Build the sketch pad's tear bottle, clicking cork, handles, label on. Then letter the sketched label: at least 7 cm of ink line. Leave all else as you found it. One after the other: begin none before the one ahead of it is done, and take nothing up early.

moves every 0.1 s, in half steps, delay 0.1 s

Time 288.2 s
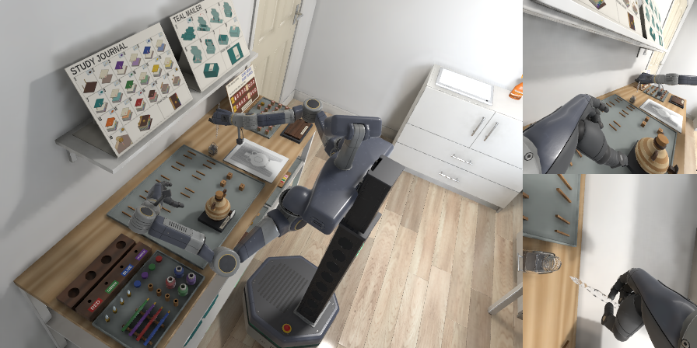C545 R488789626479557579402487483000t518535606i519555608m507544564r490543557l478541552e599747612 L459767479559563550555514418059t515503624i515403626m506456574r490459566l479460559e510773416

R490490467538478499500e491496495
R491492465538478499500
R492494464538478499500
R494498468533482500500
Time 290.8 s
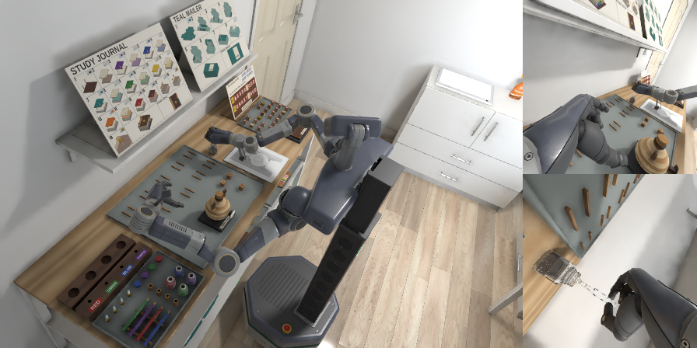C545 R483796611455514588412505454000t518535606i519555607m507544564r490543557l478541552e595755610 L459767479559563550555514418059t515503624i515403626m506456574r490459566l479460559e510773416

R507534498
R508526497
R507514498
hold
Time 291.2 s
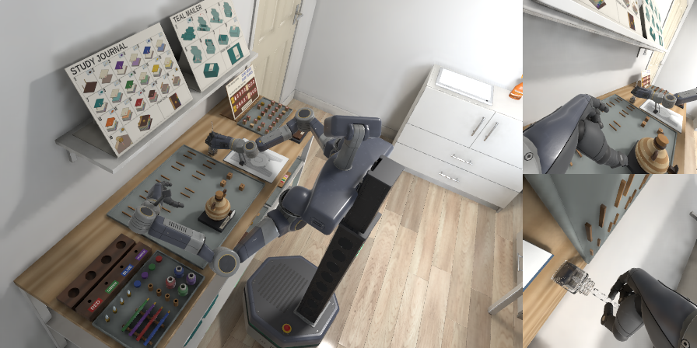C545 R484803611455514588412505454000t518535606i519555607m507544564r490543557l478541552e595761610 L459767479559563550555514418059t515503624i515403626m506456574r490459566l479460559e510773416

hold
hold
Re503514500
Rt500504498i501497499e514544502
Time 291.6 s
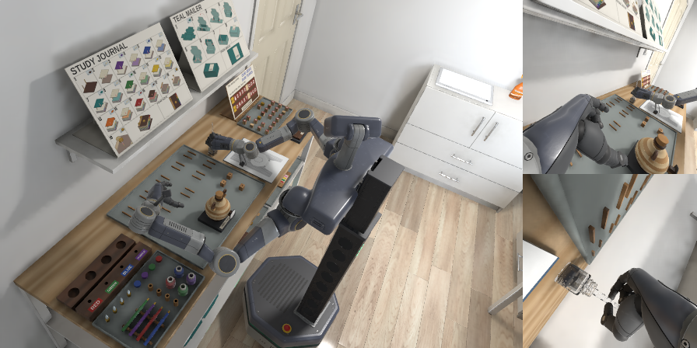C545 R485803611455514588412505454000t518535606i519555607m507544564r490543557l478541552e595761610 L459767479559563550555514418059t515503624i515403626m506456574r490459566l479460559e510773416

Re524572500
Re524580494
Re522578487
Re520578480
